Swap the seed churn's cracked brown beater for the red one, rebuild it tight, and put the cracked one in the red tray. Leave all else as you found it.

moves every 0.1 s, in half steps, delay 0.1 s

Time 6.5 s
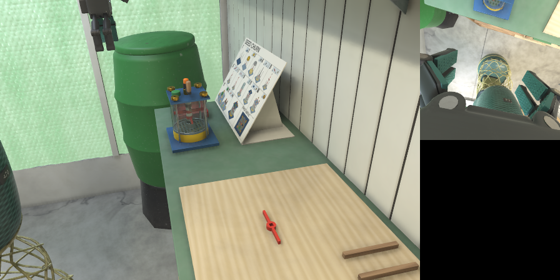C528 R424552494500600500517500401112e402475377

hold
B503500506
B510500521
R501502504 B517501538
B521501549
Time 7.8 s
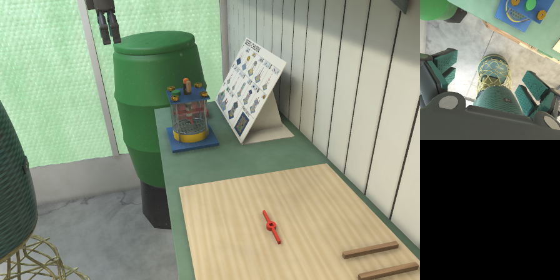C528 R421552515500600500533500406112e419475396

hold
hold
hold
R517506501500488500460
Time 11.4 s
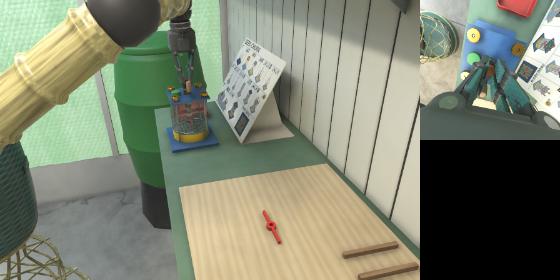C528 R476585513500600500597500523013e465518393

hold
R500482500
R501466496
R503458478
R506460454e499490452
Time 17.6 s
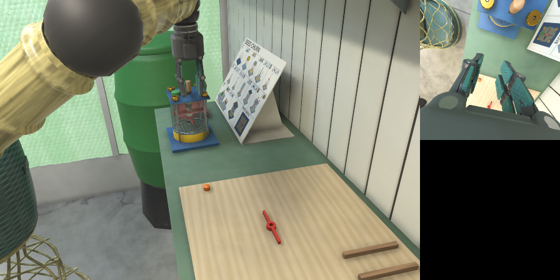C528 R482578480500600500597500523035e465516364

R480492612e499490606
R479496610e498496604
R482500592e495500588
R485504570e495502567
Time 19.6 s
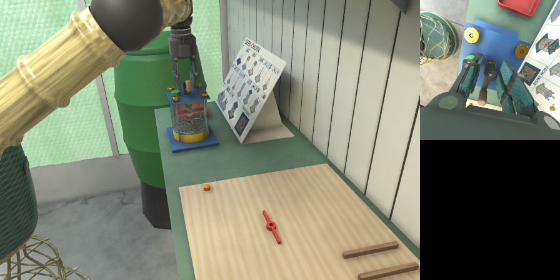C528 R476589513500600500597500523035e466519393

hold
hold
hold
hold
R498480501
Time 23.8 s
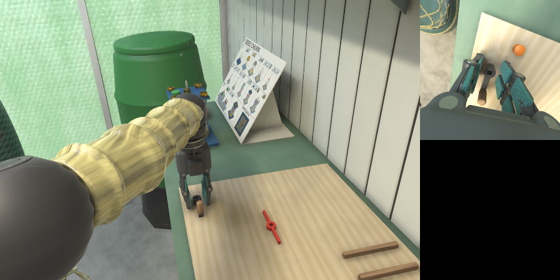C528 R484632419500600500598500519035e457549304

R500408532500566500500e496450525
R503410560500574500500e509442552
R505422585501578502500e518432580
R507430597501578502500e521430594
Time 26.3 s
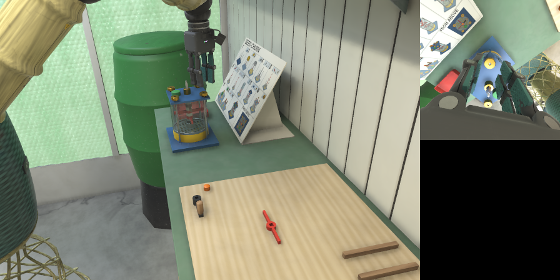C528 R490584504500600500428500431035e452500393

R498506501500524500500
R498510501500546500500e485486511
R500512500500564500500e478482516
R500514500500568500500e473478520
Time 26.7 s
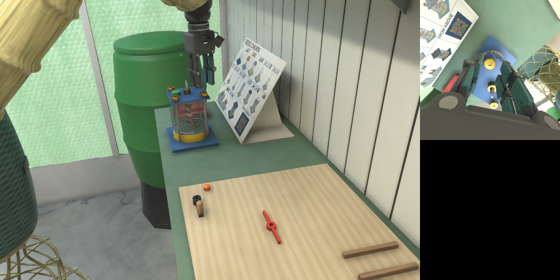C528 R490585504500600500416500446035e450498395

R498516501500562500500e475480521
R498524501500540500500
R500532500
R502528499
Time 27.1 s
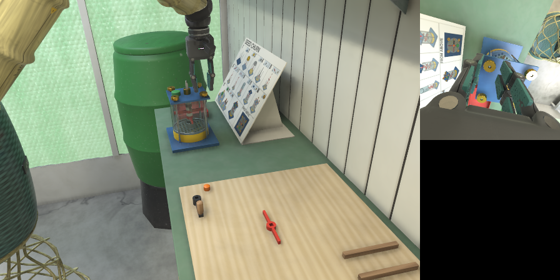C528 R490589504500600500401500486035e445494399

R500516500500500500482
R498506501
hold
hold
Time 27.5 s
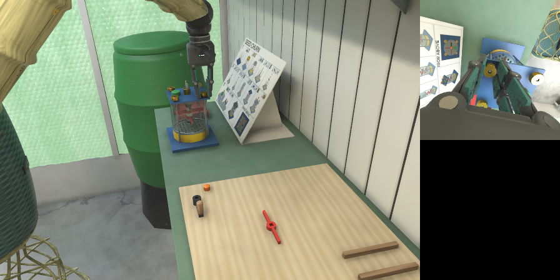C528 R490593504500600500401499487023e446495400

hold
hold
R498500501500452500490e525520481
R498500501500406500500
R500500500500388500500e550546467
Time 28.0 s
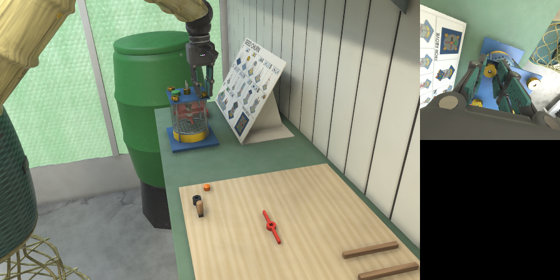C528 R490593504500600499411500455022e450498397

R500500500500388500500
R500500500503388501500e547552470
R500500500501386502500e546554472
R500500500500386500500e542552475
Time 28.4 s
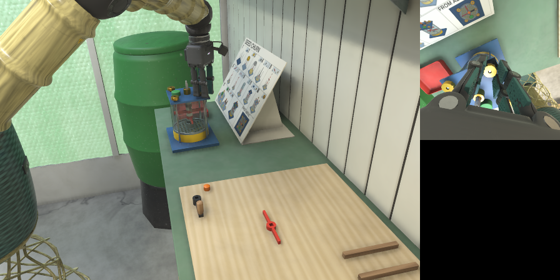C528 R490593504500600499474499403022e459509391

R498500501500388500500
R500500500500388500500e534546482
R499500498500388500500
R499500498501390502500e531546486
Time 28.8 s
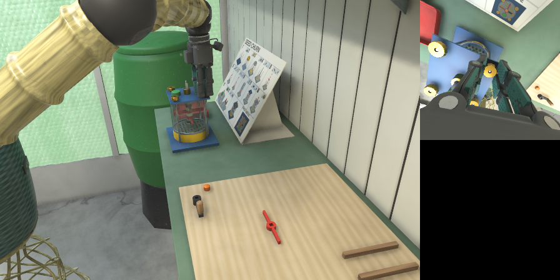C528 R490593504501600500546499411022e465516388

R499500498500392500500
R499500498500394500500e526544489
R499500498500394500500
R499500498500394500500e521540493
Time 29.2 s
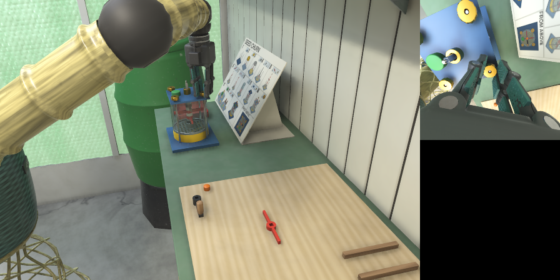C528 R490593504501600500596499471022e470525386

R499500498500394500500e522542495
R501500497500392500500
R501500497500392500500e516534497
R501500497500394500500e516536497
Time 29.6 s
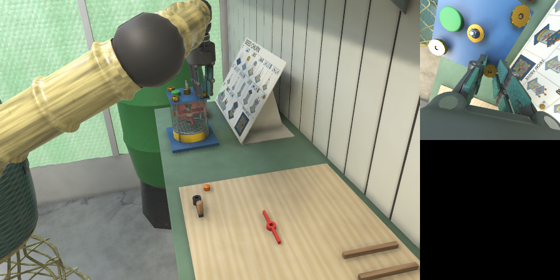C528 R490593504500600500587500549022e474532384

R501500497500394500500e515536499
R501500497500394500500e515534499
R501500497500394500500
R501500497500394500500e511528501
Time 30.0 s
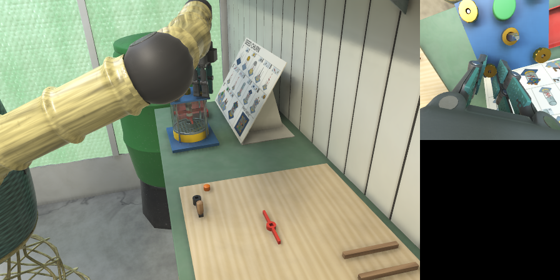C528 R490593504500600500527500596022e478540384

R501500497499392498500e511532501
R501500497500392500500
R501500497500394500500e509526501
R501500497502408499510
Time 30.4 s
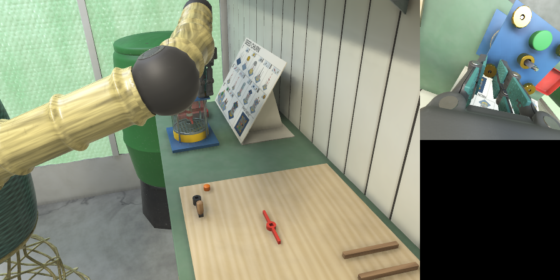C528 R490593504500600500441500581022e480547385

R501500497500446500500
R500502500500482500500
hold
R498500501500514500500e501502502
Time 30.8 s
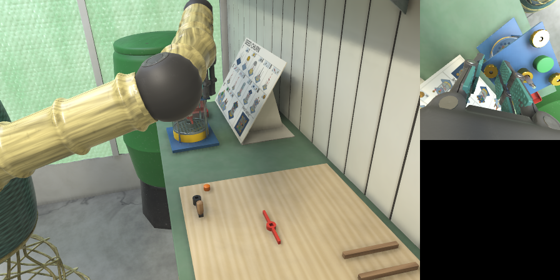C528 R490593504499600500424500565032e481548384

R499498498500554500500e497492499
R500498500500590500500e495484497
R499498503500604500500
R499500503500606500500e491474499
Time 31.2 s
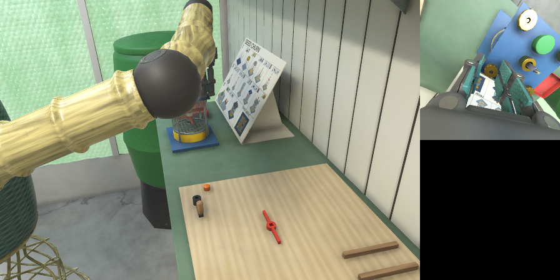C528 R490593504500600500470500595032e480545384

R498498501500606500500
R499500498500606500500e489472499
R500498500500608500500
R500500500500608500500e489472497
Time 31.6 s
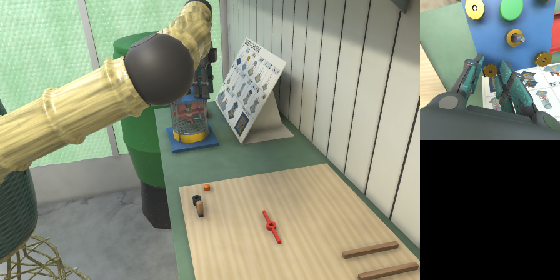C528 R490594504500600500547500588032e477539384

R500498500500606500500
R500500500500606500500e486468502
R499498503500606500500e486470502
R498498501500606500500
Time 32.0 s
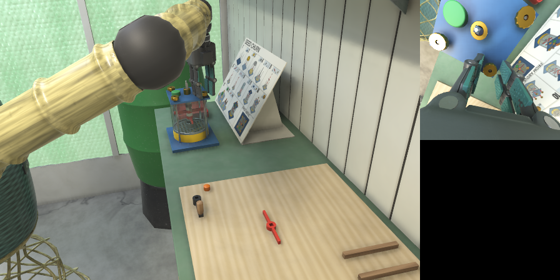C528 R490593504500600500593500537032e475533384

R500498500500606500500e482464504
R498498501500608500500
R498500501501608502500e481464506
R500498500500606500500e479466507
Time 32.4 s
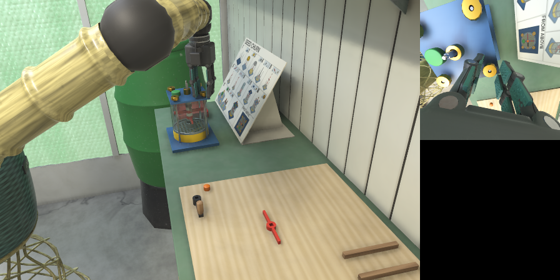C528 R490593504500600500587500451032e470524386

R500500500500606500500
R500498500500610500500e474458511
R498498501500612500500
R498500501500612500500e471458514
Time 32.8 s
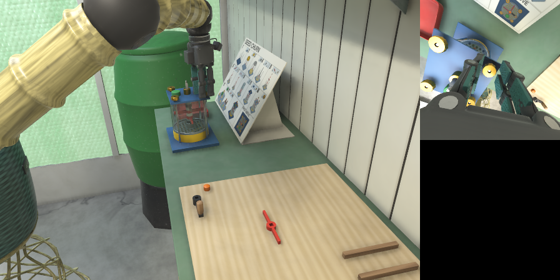C528 R490593504500600499524499403032e464515388

R498498501500612500500
R500498500500612500500e466458518
R501498502500612500500
R498500501500612500500e459456524
